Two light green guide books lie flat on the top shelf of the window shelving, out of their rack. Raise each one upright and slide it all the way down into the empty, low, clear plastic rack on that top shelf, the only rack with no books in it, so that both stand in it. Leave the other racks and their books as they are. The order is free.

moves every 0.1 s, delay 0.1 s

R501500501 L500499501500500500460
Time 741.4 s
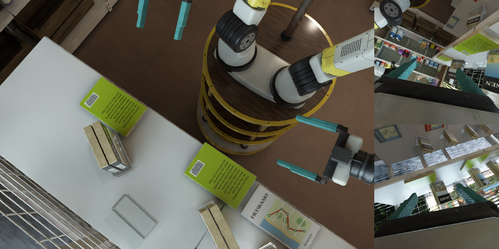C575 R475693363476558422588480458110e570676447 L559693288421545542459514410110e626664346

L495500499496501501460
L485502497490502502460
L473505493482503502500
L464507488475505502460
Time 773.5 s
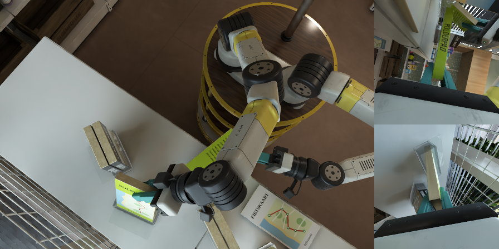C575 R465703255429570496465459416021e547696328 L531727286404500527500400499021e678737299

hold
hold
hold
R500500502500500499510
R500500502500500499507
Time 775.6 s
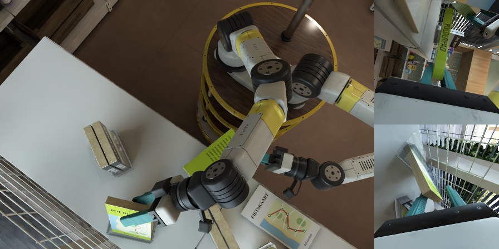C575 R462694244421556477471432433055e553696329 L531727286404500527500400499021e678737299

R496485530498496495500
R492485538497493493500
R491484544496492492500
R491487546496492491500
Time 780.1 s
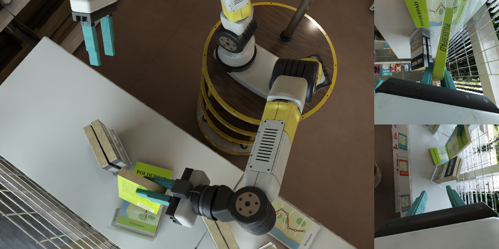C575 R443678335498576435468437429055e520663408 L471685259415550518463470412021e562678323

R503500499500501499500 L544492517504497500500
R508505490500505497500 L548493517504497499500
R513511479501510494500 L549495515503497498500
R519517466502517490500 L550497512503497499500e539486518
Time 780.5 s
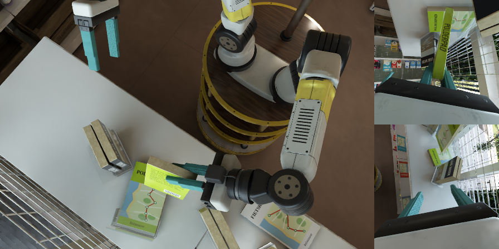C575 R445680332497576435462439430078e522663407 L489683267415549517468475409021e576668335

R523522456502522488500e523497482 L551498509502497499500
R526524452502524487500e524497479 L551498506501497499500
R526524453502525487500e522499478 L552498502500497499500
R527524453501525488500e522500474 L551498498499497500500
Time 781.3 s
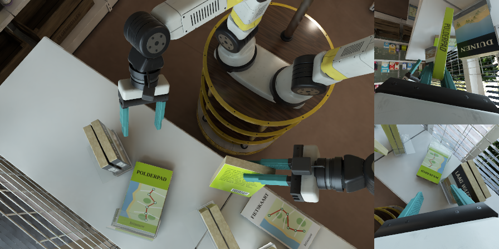C575 R467701292485583446408468476078e543662386 L533682266414550506479473406021e626665341

R517523450498525489500e522520444 L525498490496497501500
R508524450498525489500 L512499496
R500525449497526489500
R488526450496526489500
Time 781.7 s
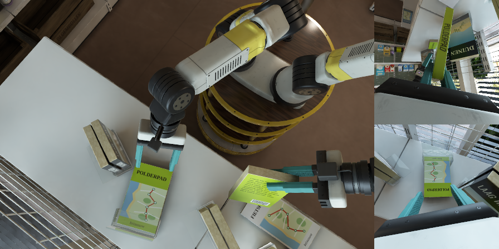C575 R474712269479585453402484514078e553671362 L542681262413549500483469407021e635667341

R480524455496525490500
R479519466496520492500
R484512478497513494500
R491505490498506497500
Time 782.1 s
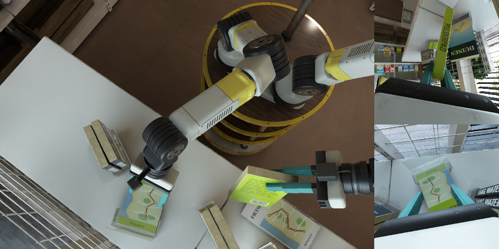C575 R467722251476587457411498547078e547684340 L542681262413550500482469407021e635667342

hold
hold
hold
hold
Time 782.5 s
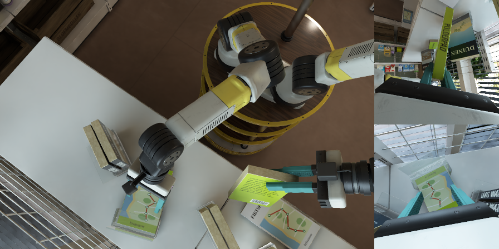C575 R466723249476587457413500549078e544687337 L542681262413550500482469407021e635667341

hold
R499499503 L499499503
R498498503 L498499504
hold
hold
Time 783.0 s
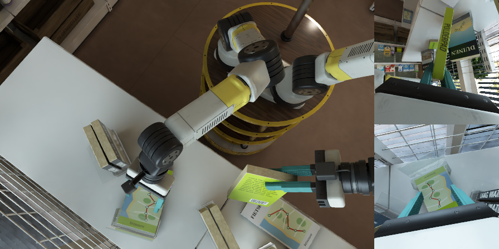C575 R465722249476587457413500549078e544686337 L542681263413550500482469407021e635667342

R500502502
R499511501
R499519500
R499522500
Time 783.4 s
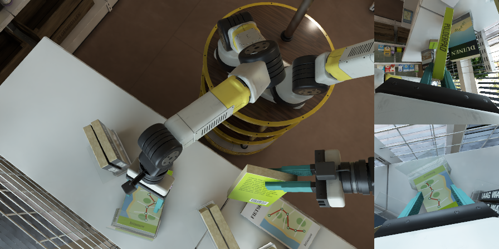C575 R465726249476587457413500549078e544687337 L542681263413550500482469407021e635667342

R500519501
R503511506
R506507511500501500500
R510507517501502500500
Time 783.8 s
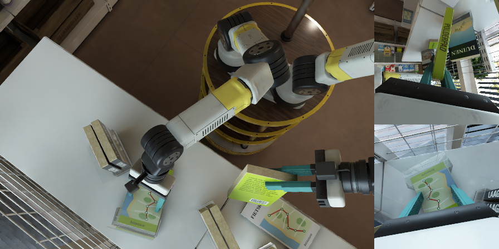C575 R466731250475586456413500549078e547687337 L542681263413550500482469407021e635667342

R514507522
R515507524502502499500
R515507524502502499500
R516507524502502499500
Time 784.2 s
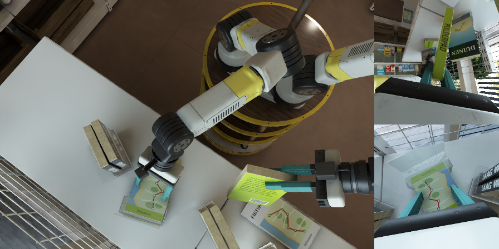C575 R471731258474586456415500552078e555683343 L542681263413550500482469407021e635667342

R516507524502502499500
R516507524502502499500e520497510
R515507525502502499500e520498511
R515507525502502499500e518498512
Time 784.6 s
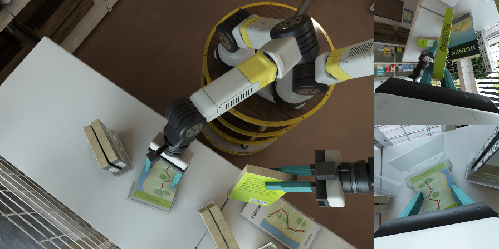C575 R477731267472586457416500554078e564680350 L542681263413550500482469407021e635667341

R515507525502502499500e518498513
R516507524502502499500e518498513
R516507524502502499500e517499512
R516507525502502499500e517500512
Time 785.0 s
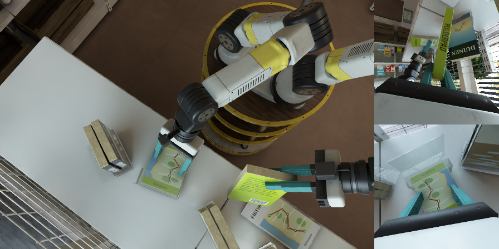C575 R483731277471586457418500557078e572678358 L542681263413550500482469407021e635667341

R516507525502502499500e517501512
R515507524502502499500e517501512
R514507523502502499500e516502511
R513507520e513502509
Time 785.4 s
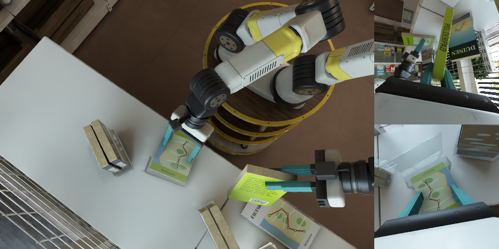C575 R489731286469586458420500560078e580677365 L542681263413550500482469407021e635667341

R510506516e509502506
R505499510
R502491506501501499500
R500480503
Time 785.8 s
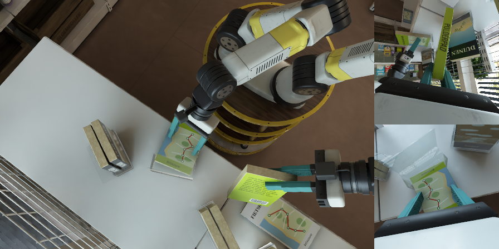C575 R492730291469586460420500560078e585678369 L542681263413550500482469407021e635667341

R500475502
R499483502
hold
hold
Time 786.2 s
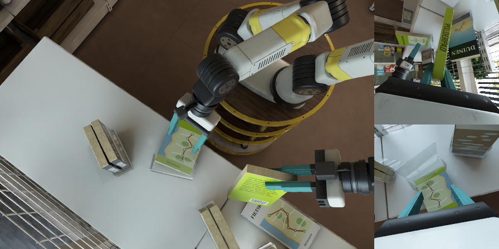C575 R492722292469586460421500561078e583677370 L542681263413550500482469407021e635667342

R500500502
R500499503499500499500
R500499509495500497500
R499498517490501494494e497491521
R497496529483503489500e493485535
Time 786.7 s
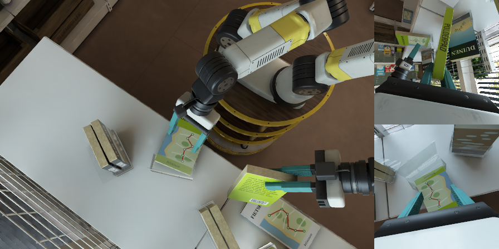C575 R492722293471586457421504561078e583676373 L542681262413550500482469407021e635667341

R495496537478504484488e486481546
R494498539477503481500e479481547
R493500538477502480492e475484539
R493502535478501479500e470486531
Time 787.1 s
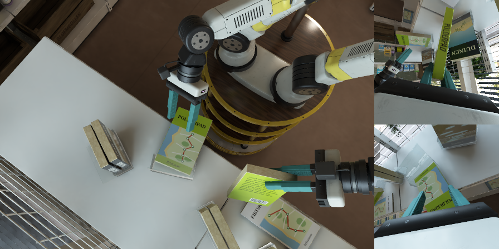C575 R490721307487574434429539558066e577669391 L542681263413550500482469407021e635667341

R495504532479500479500e465487525
R498508526481499478500e459488520
R501511521481498477500e452490516
R504514515482496476500e444491515
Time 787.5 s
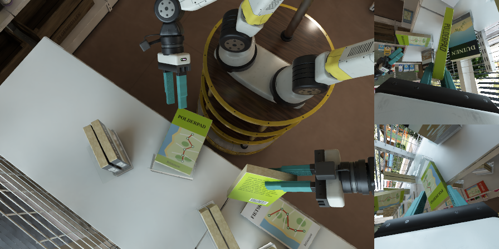C575 R487723320508551414449576540060e562663402 L541681263413550500482469407021e635667341

R506515510482495476500
R507517506483493476500
R507517504484492477500
R505513502487494482500
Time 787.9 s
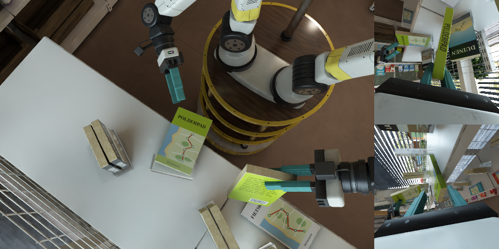C575 R489730325529519406480597514060e535661408 L541681263413550500482469407021e635667341

R504508501492495488500
R503504501496497494500
hold
hold
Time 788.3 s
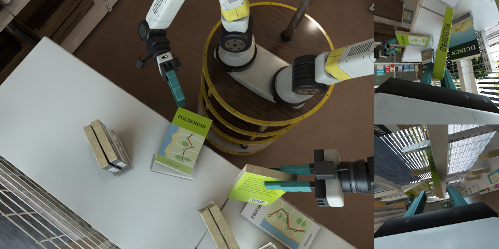C575 R491735325537500407500600500060e514665411 L541681263413550500482469407021e635667342

hold
hold
hold
R501500500
hold
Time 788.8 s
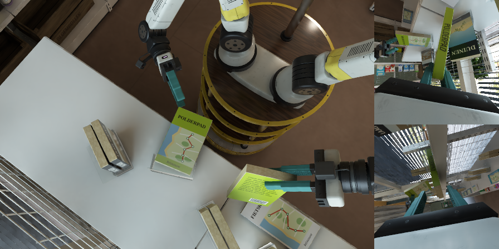C575 R491735325537500407500600500060e513665411 L541681263413550500482469407021e635667341

hold
hold
R505499488500500500491
R509498475
R512498469500499500500
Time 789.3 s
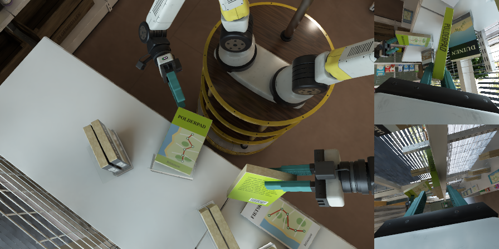C575 R492735323537500407500600500060e513665410 L541681263413550500482469407021e635667341

R512498468
R510498474
R507498483500500500500
R504498492
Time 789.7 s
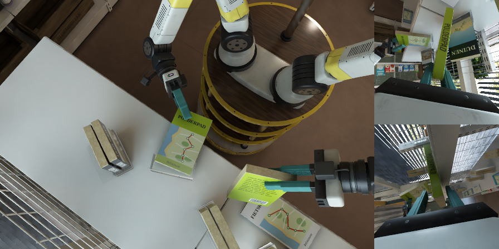C575 R496734310539500408500600500051e512665408 L541681263413550500482469407021e635667342

hold
hold
R500500502500500500460
R500500501500500500460
R500499501500500500460
